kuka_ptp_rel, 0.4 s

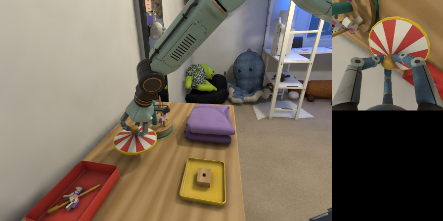R joints 3 44 82 -37 22 -59, 673 -89 121, 44 -25 -86, 9 97 -24, 24, tips 0 -18 144, 18 10 144, -19 12 145. Torso joints 254. Base. Camera 380 436 464, 27 -86 -43, -96 -27 -7

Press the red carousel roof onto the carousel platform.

PTP_REL {A1 4.35, A2 -10.57, A3 7.55, A4 10.51, A5 1.29, A6 -13.17}
GRIP(21.1)
